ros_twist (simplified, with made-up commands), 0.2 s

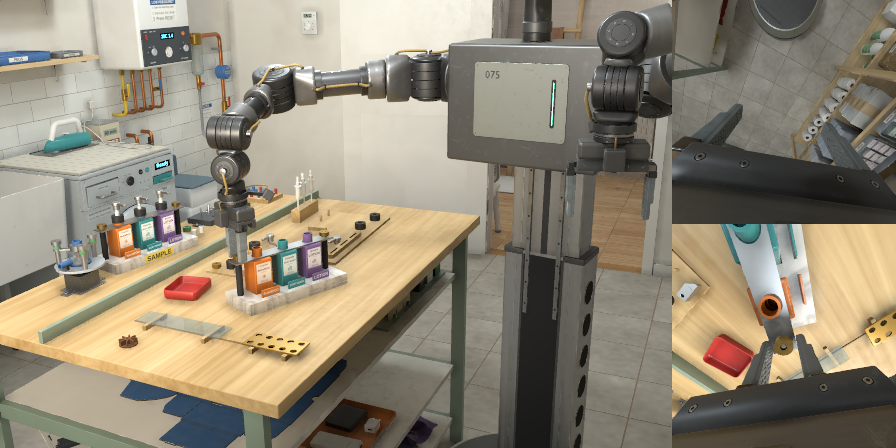R 516 -512 131, 0 0 -100, 28 96 0, 34. L 420 291 335, 0 0 -100, -39 92 0, 110. Base. Camera 1658 650 709, -76 -58 -30, -60 80 -3

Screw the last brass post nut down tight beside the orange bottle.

right_twist: {linear: {x: -0.003, y: 0.001, z: -0.002}, angular: {x: 0.00, y: 0.00, z: 2.17}}
right_gripper: {position: 0.034}
left_twist: {linear: {x: 0.000, y: 0.000, z: 0.000}, angular: {x: 0.00, y: 0.00, z: 0.00}}
left_gripper: {position: 0.110}
cmd_vel: {linear: {x: 0.000, y: 0.000}, angular: {z: 0.00}}
